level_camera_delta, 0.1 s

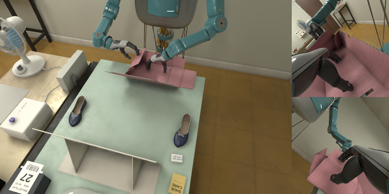R -98 767 951, 61 77 -19, 74 -63 -22, 57, tips 16 13 124, 21 84 126, 4 87 125. L 45 833 894, -1 100 1, 95 1 -30, 84, tips 15 3 124, 21 -96 125, 4 -97 125. Base. Camera 850, -2 78 63, 100 3 0

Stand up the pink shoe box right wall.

R501505499501500502509t499494500i500504500m500500500 L501509501500500497502t500499500i500500500m498494501 B500500500
